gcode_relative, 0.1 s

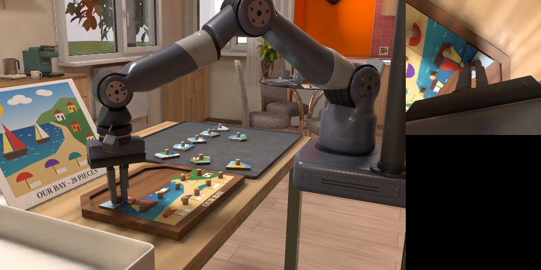R 443 495 42, -1 0 -100, 64 76 -1, 11. Base. Camera -79 1138 376, 44 -87 -24, -89 -45 0

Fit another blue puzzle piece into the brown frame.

G91 G1 X0.3 Y0.4 Z-1.5 A0.0 B0.0 C0.0 S0.0
